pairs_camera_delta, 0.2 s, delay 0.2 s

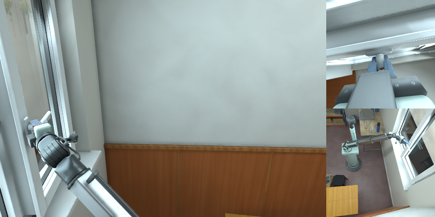R -446 63 1033, -59 -33 74, 0 -91 -41, 21. Camera 2099, 0 -91 -41

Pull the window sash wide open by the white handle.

position x=+87 y=-6 z=+15 rotation rx=+0.1 ry=-5.5 rz=-2.4 grip=-21
